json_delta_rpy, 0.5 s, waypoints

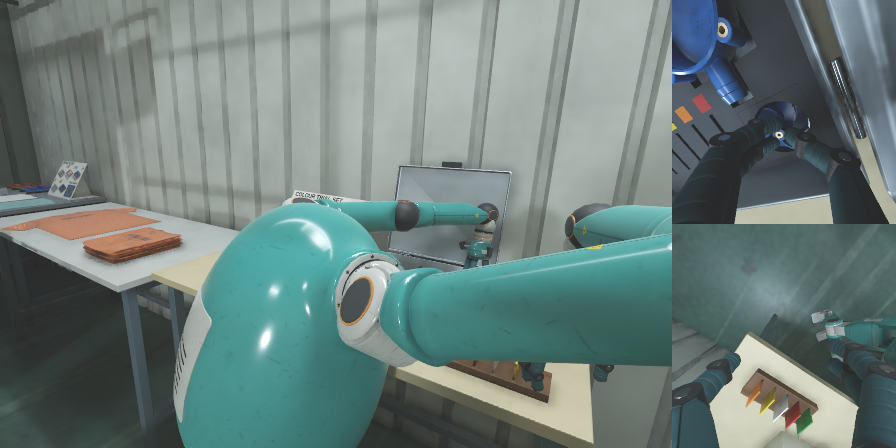R 328 -303 153, 0 0 -100, -96 28 0, 96, tips 0 -57 146, 12 56 147, -12 56 147. L 650 220 35, -14 -8 -99, 99 6 -15, 2, tips 0 9 145, 12 -10 146, -12 -12 147. Base. Camera -191 -605 511, 37 89 -25, 92 -38 1

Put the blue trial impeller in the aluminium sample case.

{"right": {"position": {"x": 1.1, "y": 0.1, "z": 0.0}, "thumb": {"thumb_x": 0.0, "thumb_y": -0.6, "thumb_z": 0.0}, "index": {"index_x": 0.0, "index_y": 0.9, "index_z": -0.1}, "middle": {"middle_x": 0.0, "middle_y": 0.3, "middle_z": 0.0}}, "left": {"position": {"x": -0.4, "y": 1.6, "z": -0.3}, "rotation": {"roll": -0.2, "pitch": 0.4, "yaw": 0.3}, "grip": 0.21, "thumb": {"thumb_x": 0.0, "thumb_y": 15.1, "thumb_z": 0.7}, "index": {"index_x": 0.0, "index_y": -12.6, "index_z": 0.0}, "middle": {"middle_x": 0.0, "middle_y": -10.7, "middle_z": -0.7}}, "base": {"forward": 0.0, "left": 0.2, "turn_left": 0.0}}
